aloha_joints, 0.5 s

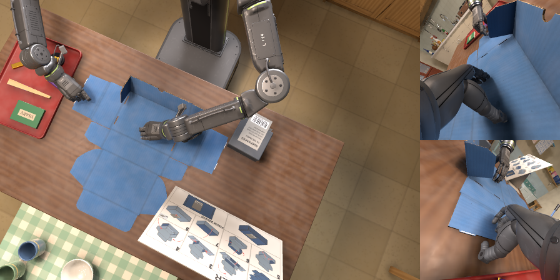R joints 57 57 -72 92 104 -48 -50, 515 -207 0, 4 9 -100, 35 93 10, 28, tips 13 11 90, 13 67 91, 5 37 62, -8 34 55, -18 32 50. L joints 75 44 -93 92 99 -43 -33, 529 105 13, 2 -2 -100, -31 95 -2, 81, tips 13 7 103, 18 -89 104, 3 -90 105, -11 -90 102, -24 -88 86. Torso joints 658. Base. Camera 607 341 1047, -12 -5 -99, -41 91 1
[1.316, 0.763, -1.620, 1.599, 1.724, -0.751, -0.583, 1.00, 0.013, 0.007, 0.103, 0.018, -0.089, 0.104, 0.003, -0.090, 0.105, -0.011, -0.090, 0.102, -0.024, -0.088, 0.086, 0.996, 0.996, -1.256, 1.606, 1.812, -0.846, -0.872, 0.35, 0.013, 0.011, 0.090, 0.013, 0.067, 0.091, 0.005, 0.037, 0.062, -0.008, 0.034, 0.055, -0.018, 0.032, 0.050, 0.658, 0.000, 0.000, 0.000]

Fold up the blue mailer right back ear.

[1.306, 0.747, -1.634, 1.575, 1.718, -0.759, -0.584, 0.86, 0.016, 0.006, 0.103, 0.018, -0.089, 0.104, 0.004, -0.084, 0.107, -0.011, -0.090, 0.102, -0.024, -0.088, 0.086, 1.067, 0.902, -1.256, 1.541, 1.739, -0.848, -0.720, 0.36, 0.013, 0.010, 0.091, 0.013, 0.067, 0.091, 0.005, 0.036, 0.062, -0.008, 0.033, 0.055, -0.018, 0.032, 0.049, 0.657, 0.000, 0.000, 0.000]
